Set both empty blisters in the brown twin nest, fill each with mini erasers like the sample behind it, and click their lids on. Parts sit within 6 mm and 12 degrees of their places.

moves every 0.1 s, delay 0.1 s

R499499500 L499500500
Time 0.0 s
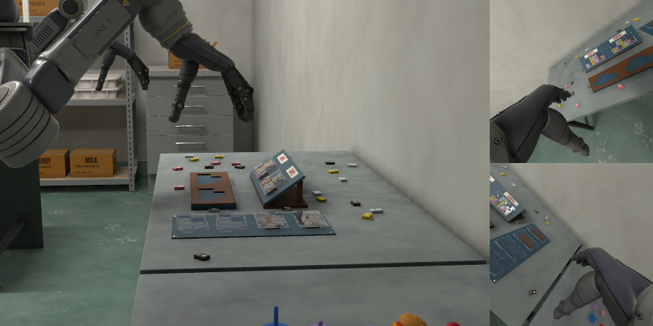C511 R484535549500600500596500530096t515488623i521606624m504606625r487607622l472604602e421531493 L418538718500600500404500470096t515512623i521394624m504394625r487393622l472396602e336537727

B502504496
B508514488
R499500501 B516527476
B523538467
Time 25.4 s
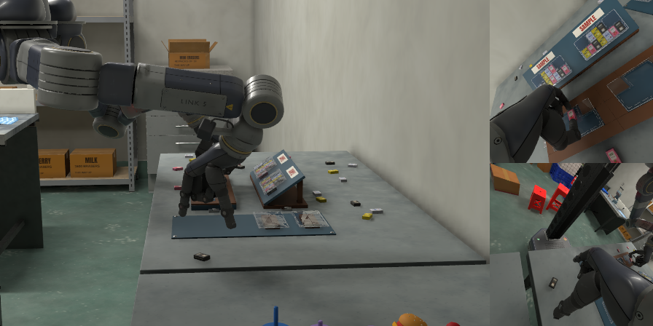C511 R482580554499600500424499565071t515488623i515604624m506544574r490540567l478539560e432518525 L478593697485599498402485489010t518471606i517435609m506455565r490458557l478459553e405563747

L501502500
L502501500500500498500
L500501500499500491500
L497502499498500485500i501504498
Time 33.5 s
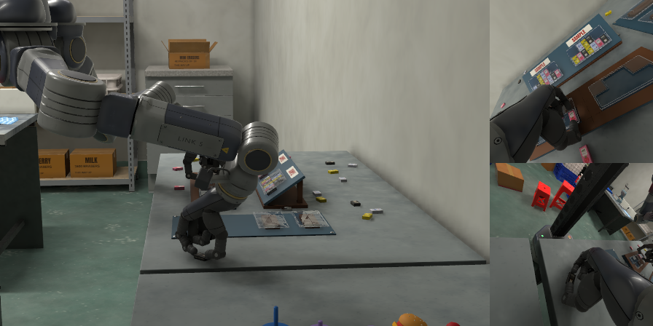C511 R480599553500600500422500563011t517528607i518564608m506543575r490540566l479539560e432528526 L473595687500600496401500488014t518474607i518434608m506455564r490459558l478458552e400566746

Rl501500497 Li500499500m500500506r500501506l500501503
R499499500t500504499i500496499m500500497r500500497 L499499501m500500506l500500503
R499494500m500500497r500500497l501501497 L499495501m500501504l500500503
R499488502m500500497r500500497e501492499 L499491501m500501503r500500502l500500502
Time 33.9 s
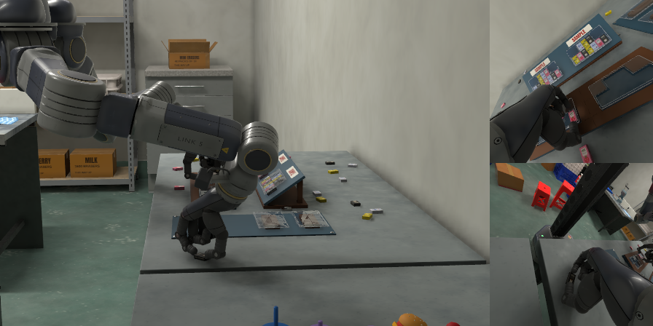C511 R480599553500600500422500563010t518528606i518564608m506543572r490540563l479539557e432528526 L473594687500600496401500488017t517475607i517431608m506456571r491460563l478460556e400566746

R499487510500507500500i501495498m500500497r500500497l500500498e497493497 L501492505500502500500m500500502r500500502l500500502
R498488519500515501500m500500497r500500497l500500498e494498496 L503493511500504500500
R498489529500522502500e490502495 L505493518500506499500l501501502
R498489538500528502500m500500497r500501498l500501498e486504494 L506494523500507499500e488485516
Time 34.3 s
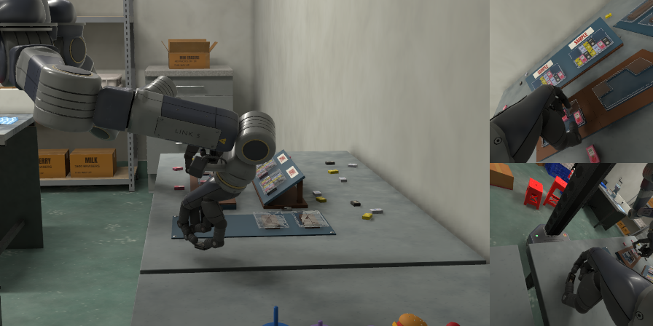C511 R480594557499600500430499571010t518529607i518564608m506543568r490540560l479540555e431525525 L474591690500600496400500490016t517475607i517431608m506457574r490460565l478460558e400564748

R498490545500533502500e483505493 L507494527500508500500
R498491549500536502500e482504493 L508494530501509500500
R498493549500536503500m500501499r499501499l500501499e484504494 L508496530501509499500
R498494548500535503500e488500495 L509497529500509499500
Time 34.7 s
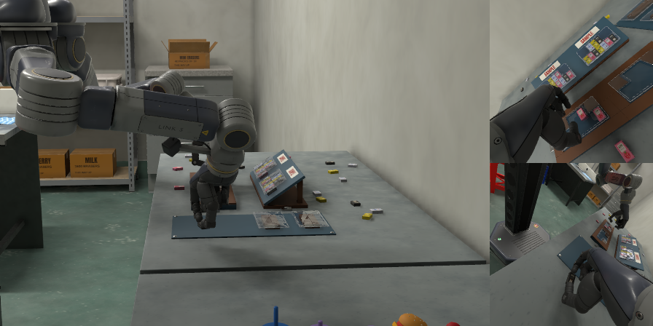C511 R479590576496600500471499596010t518529607i518564608m506543565r490541558l479540553e424527522 L478589701500600497400500503016t517475607i517431608m506456574r490460566l479461560e394556755

R498495545500533502500e492496496 L509497528500509500500
R498497542499530502500e501492499 L508498528500509500500
R498498538499527502500e508486501 L507499526500509500500
R498498534499525502500 L507499525501508500500
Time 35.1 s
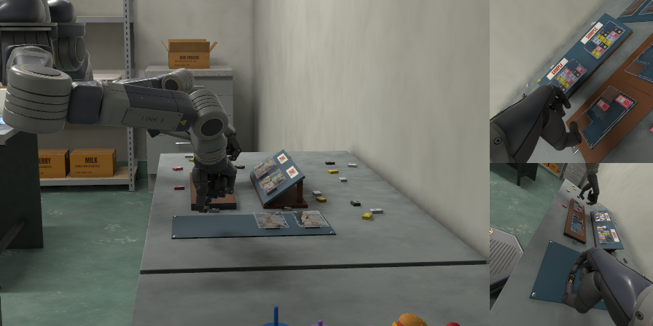C511 R479588596492600502521500598011t518529607i518564608m506544564r490542557l478541552e421525521 L482588714500600497401500517016t517475607i517431608m506456574r490460566l479461560e389550760

R498499529499522501500 L507499525501507499500
R499499525499519501500 L507499525500507499500
R499499522499517502500 L506499524500508499500
R499500520499515502500 L507500524501508500500
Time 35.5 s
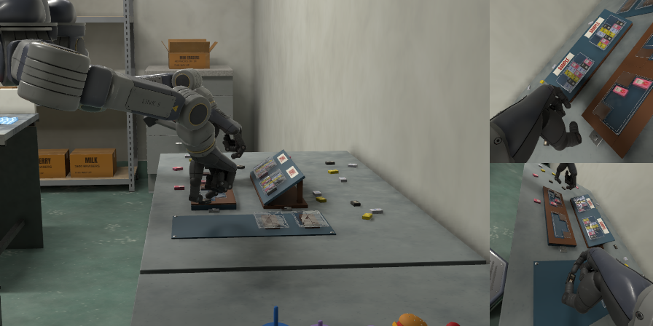C511 R478587609490599503552503585011t518529607i518564608m506544564r490542557l478541552e428516523 L485587725500600498404501529016t517475607i517431608m506456574r490460566l479461560e388547762

R498500519499514501500e521488513 L507501523501508500500
R498499520500514501500e520493513 L507501523501508500500
R498500520499515501500 L506501523501507500500
R499501521499517502500 L506501522500507500500
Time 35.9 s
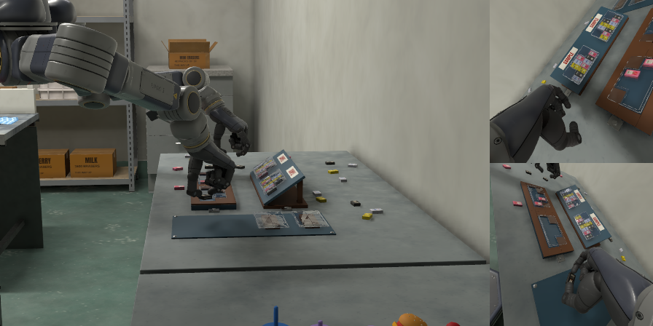C511 R478587618488599504569505572011t518529607i518564608m506544564r490542557l478541552e437511528 L489588736500600499408500540016t517475607i517431608m506456574r490460566l479461560e390544762

R499501527498520502500 L506502521500507500500
R499501533498524502500 L506502520501507499500
R499501535498526502500e537519542 L505503520501506499500
R499502533497525503500e535515546 L505503518501506500500
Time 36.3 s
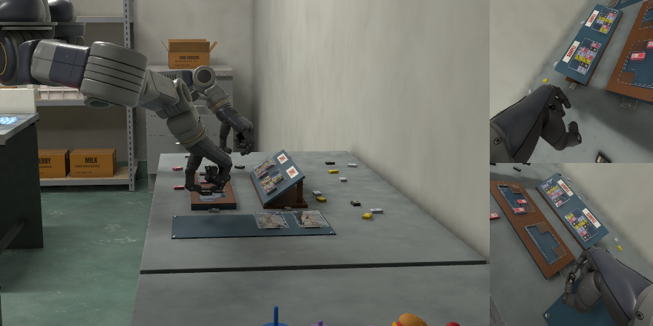C511 R477588630486599505587510548011t518529607i518564608m506544564r490542557l478541552e449519538 L492589746500600499413500550016t517475607i517431608m506456574r490460566l479461560e393544762

R499503528497521502500e528513544 L504503515500505500500
R498504522498517502500e520510538 L503503512500504500500
R498504515499512501500e513505529 L502502508501503500500
R498503509499508501500e508503519 L501501504501502500500
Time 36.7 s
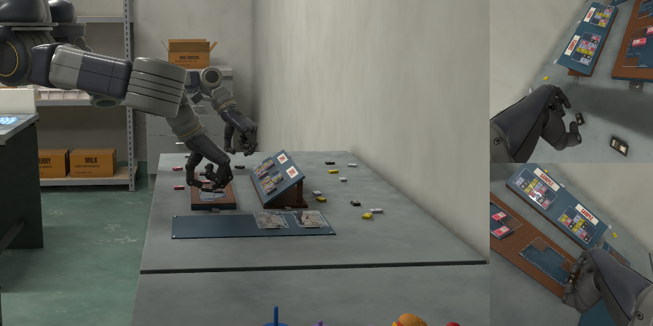C511 R477590644484599506597515517011t518529607i518564608m506544564r490542557l478541552e462525557 L494591753500600499418500557016t517475607i517431608m506456574r490460566l479461560e398543762

R499501504e503504509 L500500501
R499500500500501500500e500503502
hold
hold
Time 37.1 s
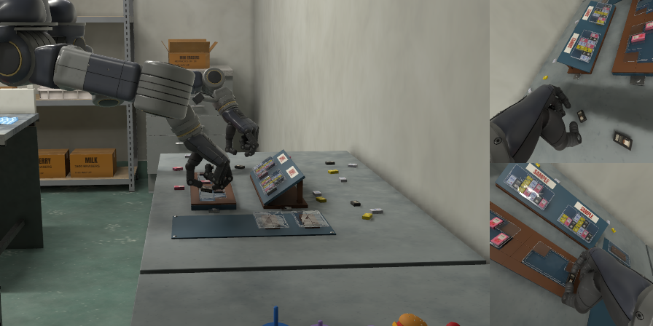C511 R477591646484599506598516509011t518529607i518564608m506544564r490542557l478541552e463526562 L494591755500600500419500558016t517475607i517431608m506456574r490460566l479461560e399543762

hold
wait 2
R500499498 L499499498
hold
hold
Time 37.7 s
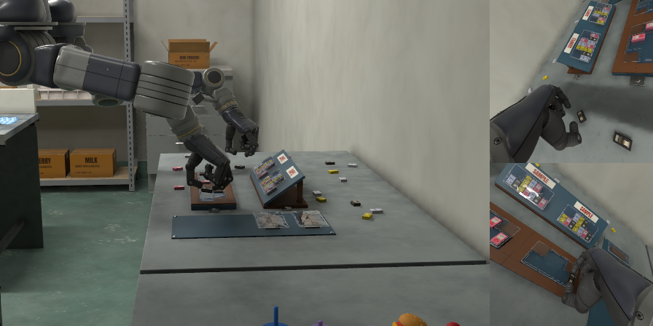C511 R477591646484599506598516509011t518529607i518564608m506544564r490542557l478541552e463526562 L494591755500600500419500558016t517475607i517431608m506456574r490460566l479461560e399543762

hold
R499505500 L498504497500501500500
R499509500 L497509495500502500500
R499507499500501500500 L497511494500502500500
R499504499 L498511495e500503499
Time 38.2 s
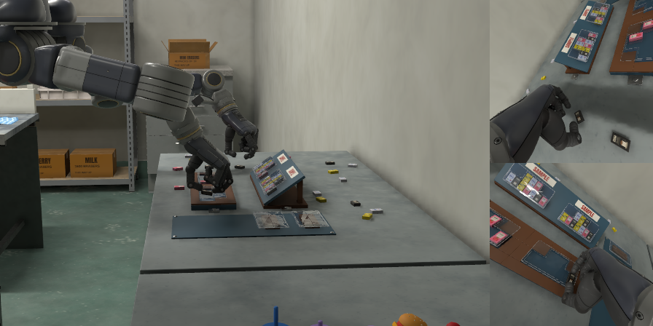C511 R477593646484598506598516509011t518529607i518564608m506544564r490542557l478541552e463527562 L494594754500600500419500559016t517475607i517431608m506456574r490460566l479461560e399544761

R500502499500500499500 L498509497
R502500499500500497500 L498507499
R500501498499500491500 L499505499
R497502497498499486500t499502499i501496498r500501500e503499507 L500502499t501496500i500505500
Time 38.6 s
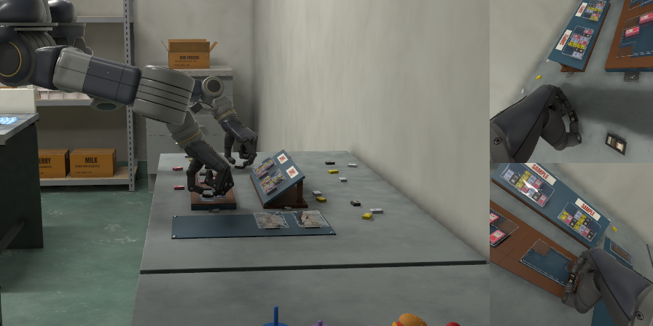C511 R477594646486599506599514508011t518529607i518564608m506544564r490542557l478541552e463528563 L493598753500600500420500560016t517475607i517431608m506456574r490460566l479461560e398546761

R498501498499499490500t500501499i500499499r500501500 L500500499t501495500
R499500499500500496500t500499500i500501500r500499500 Li500505500
Rt500498500i500503500r500499500 L499499499i500505500
Rt500496501i500504500 Lt499502499i500501499
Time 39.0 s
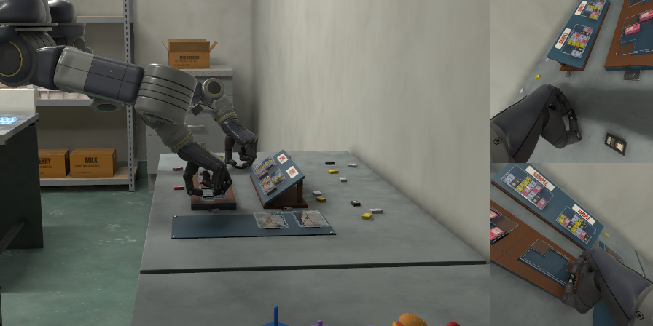C511 R477595646500600504600500509011t518528607i518564608m506544564r490542557l478541552e464528565 L493599753500600500420500560011t517472607i517435608m506456574r490460566l479461560e398546760

Rt499497500i499504500m500499503r500500502l500499502 Lt500500498i501503498m500500499r500500499l500500499
Rm500500506r500499504l501498503 Lt500498498i501503498m500500497r500500497l500500497
Rm500500506l500499502 Lt501496499i501504499
R499499499m500500506l500500502 L499498499m500500497r500500497
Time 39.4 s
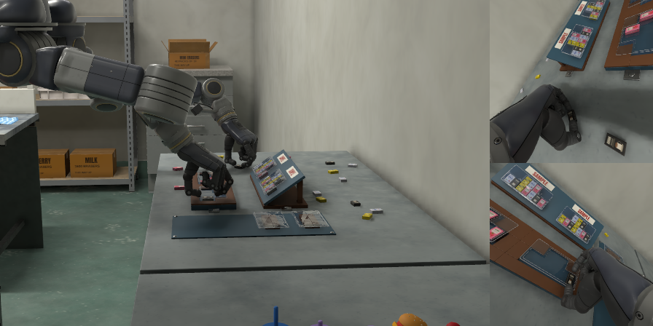C511 R477595646500600504600500509016t517525607i517569608m506544567r490541559l478540554e464528565 L493599753500600500420500560011t517473606i518437607m506456573r491460565l479461559e398546760

R499495499r500500502l500500502 L499493499t500497499m500500497r500500497l501499498
R500491498t501504500i501496500m500500503r500500505l501499505 L499488498i500505498m500500497l501499498
R500489497500502500500t501503499i501497499r500500504l501499504 L497487493500498500500m500500497r500500497l501499498
R501489496500503500500t501503500i501497500r500500503 L495488487500495501500m500500497l500500498
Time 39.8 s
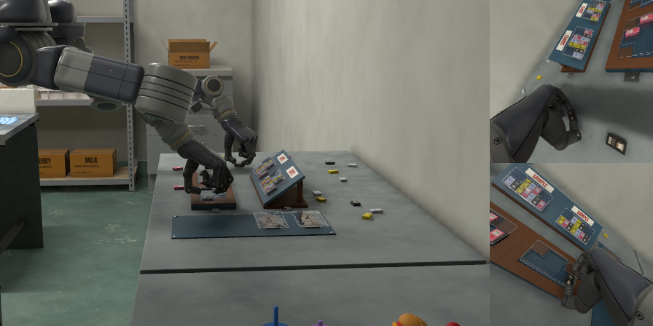C511 R477593645500600504600500509016t517525607i517568608m506544573r490540563l478540557e464527564 L493597752500600500420500560010t518472607i518436608m506456569r491460561l479460556e398545761

R503486494499504500500t500501499i500498499 L492488479500492502500
R505484490499506500500t500502499i500497499m500500498r500501498l500501498e500489497 L489488471500490502500m500500497r499499498l500500498e488495504
R507483487499507500500t500499500i500499500m500500501r500500501l501500500 L487488464500488502500
R508483485499507500500t500501499i500497499m500500499r500500499l500500499 L485489459500486503500
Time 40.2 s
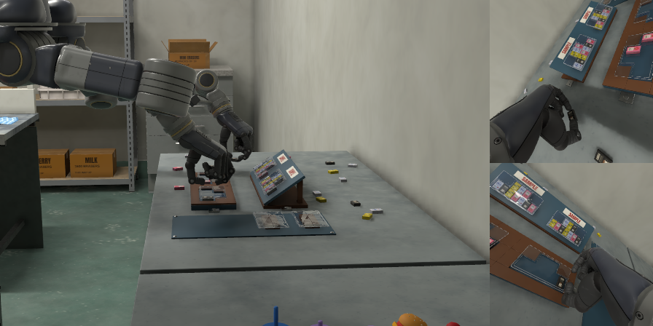C511 R479587643500600503600500502011t517529606i518565607m506544573r490540566l479539559e464524563 L490592744497600500414498551010t518472607i518436608m506456566r491460559l479460554e393544762

R509486483499507500500t500500501i500501501m500500502r500500501l500500501 L485492457500485504500
R511488482500507500500l500500501 L485494456500485503500m500499500r500498499l500499499
R512490480500507500500r500500501 L484496455500485503500e508499499
R512491480499507500500 L484497454501484504500e515500499
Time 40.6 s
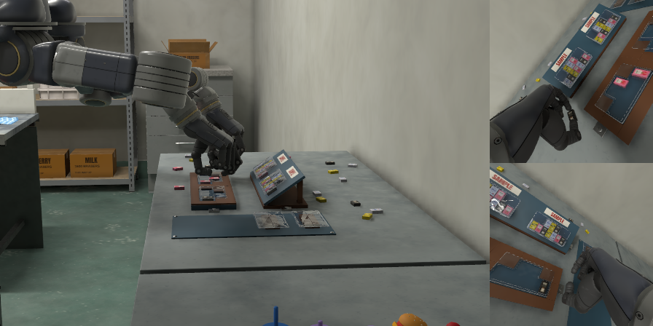C511 R484581636500600502600500491010t517529606i518564608m506544574r490540565l478539559e463521559 L484588725493600499405494531010t518472607i518436608m506456565r490459558l479459552e391543763

R512494480499507500500e495492489 L483499453501483504500e523505494
R512497480499507500500 L483501453501483504500e529509490
R510501481499506500500 L485503457501485503500e532510487
R508503485499505500500 L487506463501488503500e530510486
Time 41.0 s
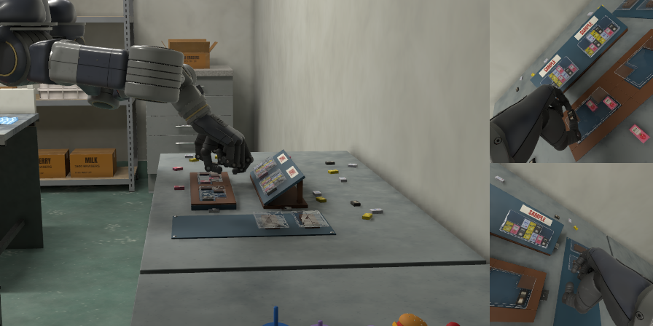C511 R489578627500600501598501481010t517529606i518565608m506544575r490540566l479539560e460519553 L476588705488599499401488506011t518472607i518436608m506455565r490458557l478459552e400545761

R506504490499504500500 L491506474501491503500
R503504494500503499500 L494505484501494502500
L496503492500497501500
R499500499500500500500 L498500497500499500500
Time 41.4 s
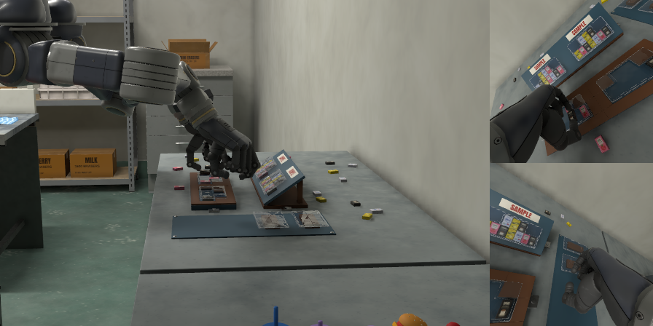C511 R493580622500600500597500474010t517529606i518565608m506544575r490540566l479539560e459519551 L473590692484599498402484492011t518472607i518436608m506455565r490458557l478459552e410549755

L499499500
hold
hold
hold
L499504500
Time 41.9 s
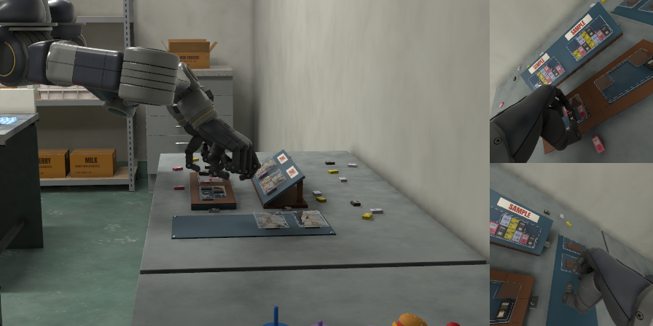C511 R493580622500600500597500474010t517529606i518565608m506544575r490540566l479539560e459519551 L472591692484599498402484491011t518472607i518436608m506455565r490458557l478459552e410549755

L500508500500499500500
L500507500
L500503499
L500501499500500499500t498498498i501505498
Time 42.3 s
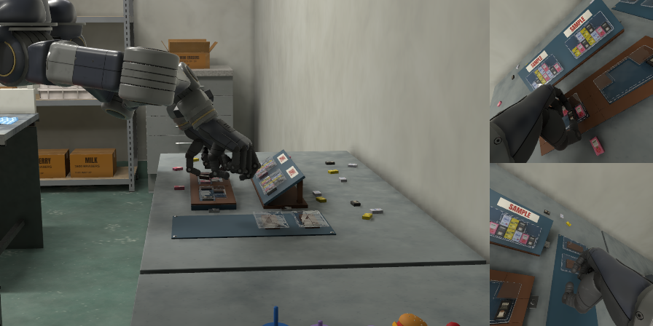C511 R493580622500600500597500474010t517529606i518565608m506544575r490540566l479539560e459519551 L472593692484599498402484490011t518472607i518436608m506455565r490458557l478459552e410551754

L501501499500500497500
L500502499499500490500
L497502498498500485500i501504498
L497500498498500490500t500499499i500501499
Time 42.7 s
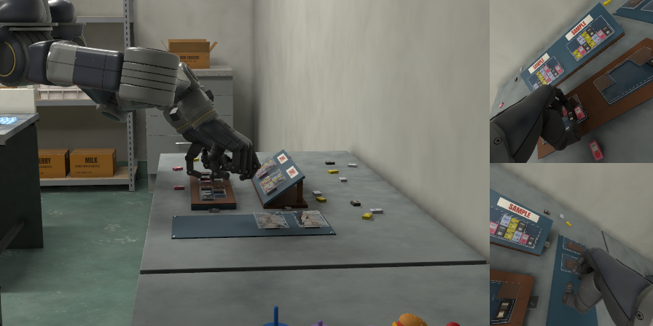C511 R493580622500600500597500474010t517529606i518565608m506544575r490540566l479539560e459519551 L473594691495600497401494490011t517472607i518436608m506455565r490458557l478459552e407552755

Lt501501500i500499500
Lt500503500i499498500
L500500500500500500500t500504501i499496500
Lt500503500i499495500m500501503r500501502l500501502
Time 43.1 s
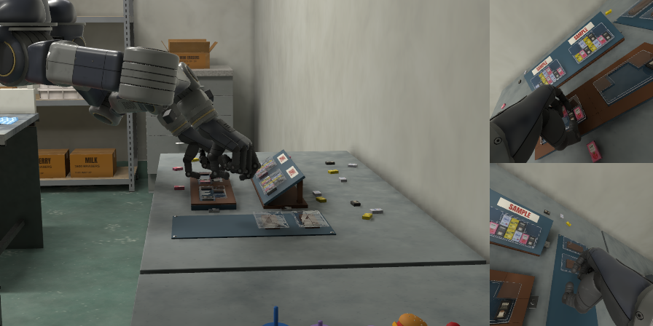C511 R493580622500600500597500474010t517529606i518565608m506544575r490540566l479539560e459519551 L473594691500600496401500490013t517473607i517435608m506455565r490458557l478459552e402555755

Lm500501506r500503504l501502503
Lm500500506r500502506l500502505
Lm500500506
L499495500m500500504r500500504l500500503
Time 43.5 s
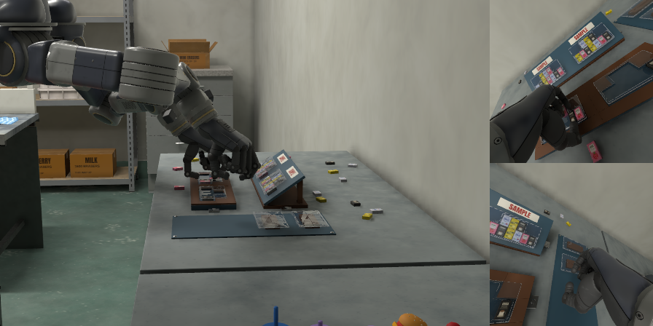C511 R492580622500600500597500474010t517529606i518565608m506544575r490540566l479539560e459519551 L473594691500600496401500490017t517476607i517431608m506456570r490460562l478461556e401555755

R499499500 L500491501500499500500t501496500i501504500m500500503r500500504l501500503
R500495501500498500500 L503488508500495499500t500497499i500503499m500500501r500500502e503495502
R501491503500496500500 L507487518499490498500t500497500i500504500m500500501r500500502e499495503
R502488505500494500500 L512487530499484497500t500499499i500502499r500499500e494498503
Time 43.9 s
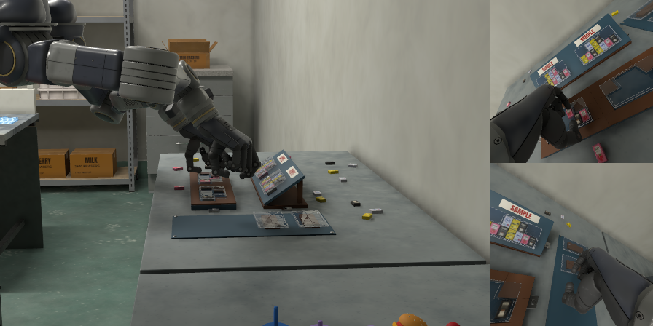C511 R493579622500600500597500476010t517529606i518565608m506544575r490540566l479539560e459519551 L474590694501600496401501485013t517473606i517433608m506456574r490460566l479461559e402553755

R504486508500493500500 L516487540498479497500t500497499i500504498m500500497r500499498l500499498e493500502
R506485510500492500500 L520489547497476496500t500502500i500501500m499500500r499500500l500500501e493501501
R507485513500491500500 L522492551497475496500t500499500i500503500m500500499r500500499l500500499e495502500
R508487515500490500500 L523494553497474496500t500500501i500499501m500500502r500501501l500500501e499502499
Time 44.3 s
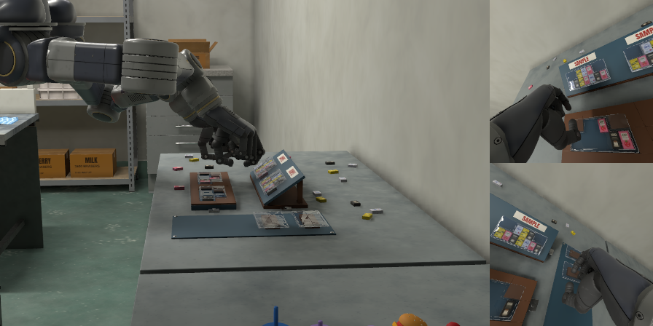C511 R495573626500600500599500488010t517529606i518565608m506544575r490540566l479539560e459515551 L483585712508599493412504453010t517472606i518436607m506456573r490460565l479461559e399553757

R509490516500490499500 L523496553496474496500r500500501e503502498
R510493516500491499500 L523499553496474496500l500500501e506502497
R510495517500491500500 L522501552495475497500e509501497
R509498515501492500500 L519504546495478497500e511500497
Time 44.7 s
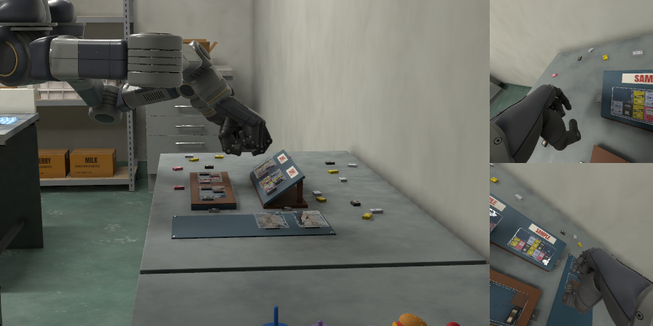C511 R500569634500600499600500502010t517529606i518565608m506544575r490540566l479539560e461513554 L493584737516598492437504422010t517471607i518435608m506456574r490460566l478461559e399554756

R507501512501493500500 L516505537496481497500e511500497
R504503508500495500500 L511505526498486498500
R502503504500497500500 L507504516499491499500
L503502507
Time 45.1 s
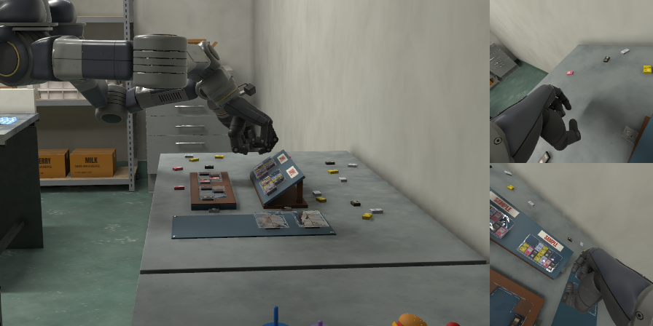C511 R503570639499600499599501512010t517529606i518565608m506544575r490540566l479539560e463514557 L500587752521597491459500409010t517471607i518435608m506456574r490460566l478461560e403554755

R499500500 L500500501500499499500
hold
hold
R500499499 L499498499
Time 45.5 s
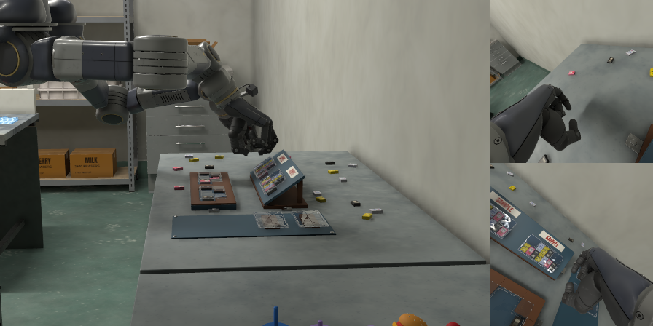C511 R503570639500600500599500512010t517529606i518565608m506544575r490540566l479539560e463514558 L501587753523597491462500408010t517471607i518435608m506456574r490460566l478461560e404554754

R500495499e500495500 L499494499e501494500
R499486499e500487500 L499486499e501486500
R499479499e500481500 L499479499e502480500
R499475499e500479500 L499475499e502478501
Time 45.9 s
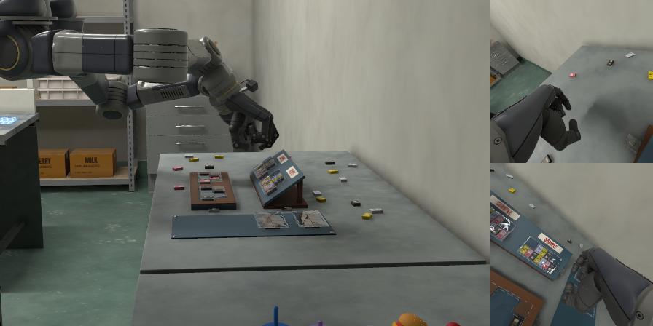C511 R503566639500600500599500512010t517529606i518565608m506544575r490540566l479539560e463511558 L501583753522597491461500408010t517471607i518435608m506456574r490460566l478461560e404551754

R499476499e500479500 L499476499e503478501
R499479499e500481500 L499479500e502480500
R499482500e500482500 L499481500e501481499
R499486500e500483500 L499485499e500482498
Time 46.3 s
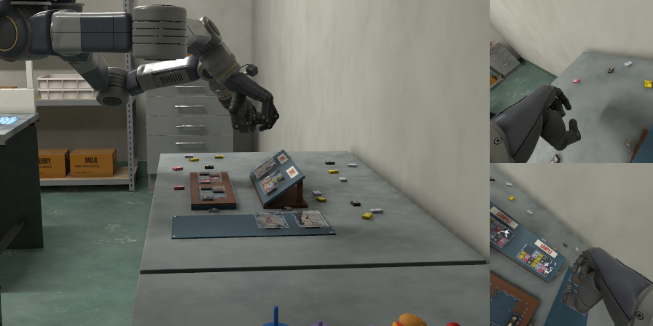C511 R503556639500600500599500512010t517529606i518565608m506544575r490540566l479539560e463502558 L501573753522597491461500408010t517471607i518435608m506456574r490460566l478461560e404542755

L499493499
R499499499
hold
hold
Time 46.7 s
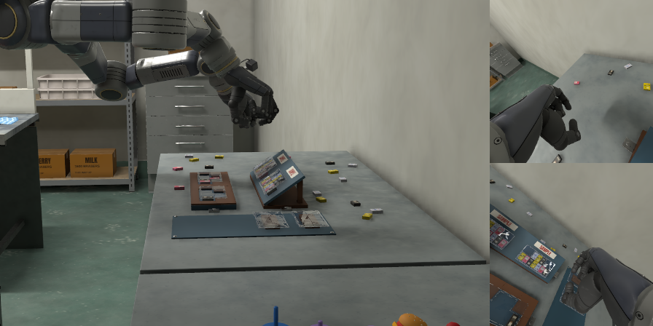C511 R503554639499600500599501512010t517529606i518565608m506544575r490540566l479539560e463497558 L501571753522597491461500408010t517471607i518435608m506456574r490460566l478461560e404537754

hold
hold
B506500500
B516500500
B527500500
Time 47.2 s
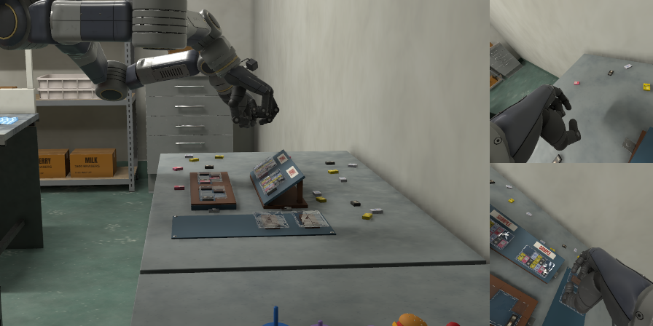C511 R503553639500600500599500512010t517529606i518565608m506544575r490540566l479539560e464497558 L501570753523597491461500408010t517471607i518435608m506456574r490460566l478461560e405537755

B536500499
B543500499
B548500499
B550501500
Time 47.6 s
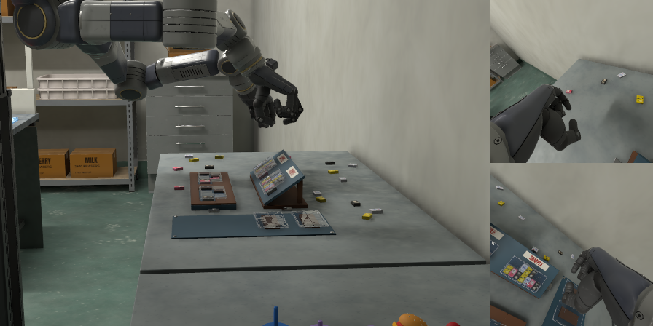C511 R519553641500600500599500512010t517529606i518565608m506544575r490540566l479539560e478497559 L517571754522597491461500408010t517471607i518435608m506456574r490460566l478461560e420537756

B549501500
B545500499
B539500499
B531500499
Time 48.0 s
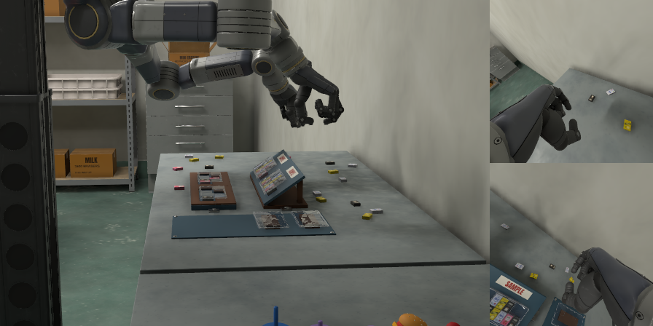C511 R541554643499600500599501512010t517529606i518565608m506544575r490540566l479539560e500497561 L539571757522597490461500408010t517471607i518435608m506456574r490460566l478461560e442537758

B521500500
B510500500
hold
hold
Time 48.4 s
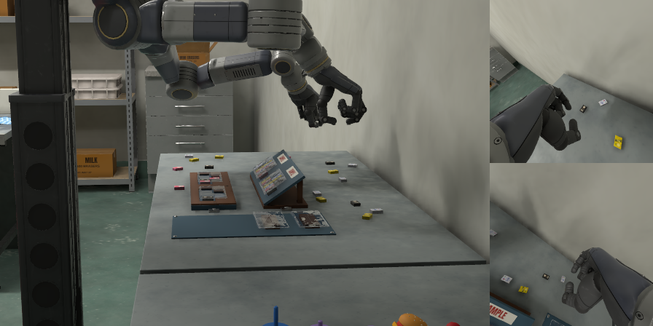C511 R551554643499600500599501512010t517529606i518565608m506544575r490540566l479539560e510497562 L549571757522597491461500408010t517471607i518435608m506456574r490460566l478461560e452537759

hold
hold
hold
hold
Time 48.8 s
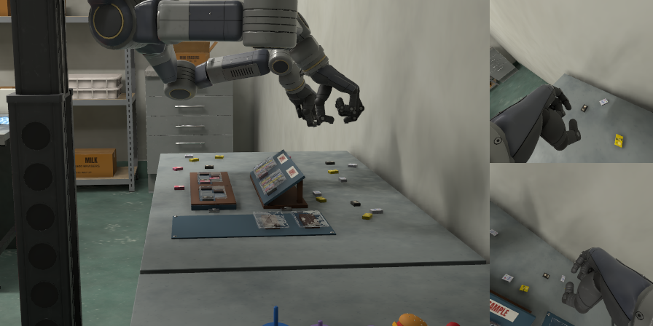C511 R550553643500600500599500512010t517529606i518565608m506544575r490540566l479539560e509497562 L548571757523597491461500408010t517471607i518435608m506456574r490460566l478461560e452537759

hold
hold
hold
R500501499 L501499499
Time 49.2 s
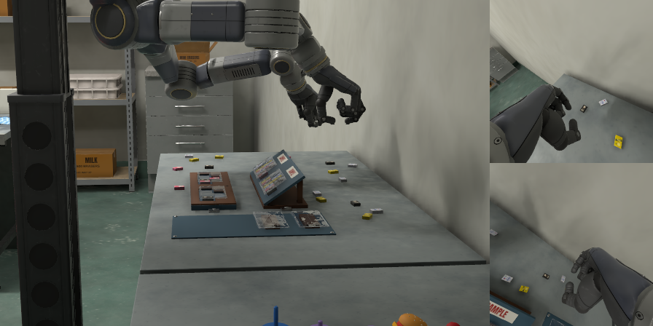C511 R550553643500600500599500512010t517529606i518565608m506544575r490540566l479539560e510497562 L548571757522597491461500408010t517471607i518435608m506456574r490460566l478461560e452537759

R505508500 L508498500
R509518501 L516499501
R511530501 L523506503
R513539501e502520508 L528515503
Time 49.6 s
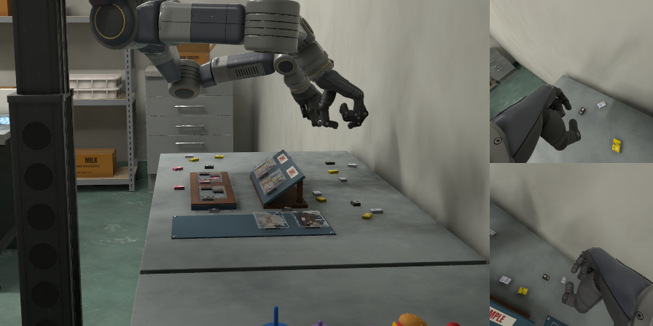C511 R553557644499600500599501512010t517529606i518565608m506544575r490540566l479539560e510500563 L552571758522597490461500408010t517471607i518435608m506456574r490460566l478461560e455536759

R513546501e501522508 L529524503
R512549501500499499500e500525509 L527530502
R509546501e499525509 L521531502
R506538501e498521507 L514529501
